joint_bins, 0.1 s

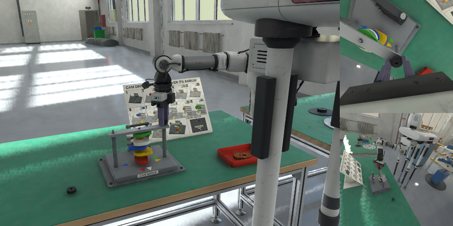R joints 47 98 -85 117 -80 91 36, 664 89 1007, 0 1 -100, 56 -83 0, 30. Torso joints 682. Base. Camera -263 643 1383, 81 -51 -30, -54 -84 -2

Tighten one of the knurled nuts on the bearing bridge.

129 131 126 128 130 124 172 36 128 128 128 128
